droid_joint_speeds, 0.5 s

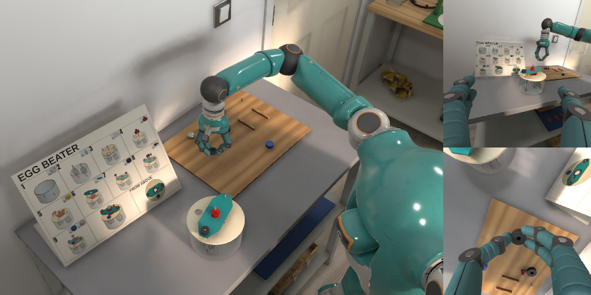R joints 88 86 -57 103 -80 97 -118, 467 -354 159, 1 -2 -100, 92 -39 2, 14, tips 0 -15 145, 12 15 146, -12 17 146. L joints 24 41 18 117 -69 66 -135, 454 196 197, 36 -93 -7, -93 -37 0, 126, tips 0 75 145, 12 -74 147, -12 -74 147. Torso joints 449. Base. Camera 574 609 1170, -9 -69 -72, -99 14 0

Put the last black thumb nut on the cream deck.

[0.24, -0.40, 0.01, 0.20, 0.03, 0.13, -0.45, 1.00, 0.000, 0.000, 0.000, 0.000, 0.000, 0.000, 0.000, 0.000, 0.000, 0.00, 0.00, 0.00, 0.00, 0.00, 0.00, 0.00, 0.00, 0.000, 0.000, 0.000, 0.000, 0.000, 0.000, 0.000, 0.000, 0.000, 0.000, 0.000, 0.000, 0.000]
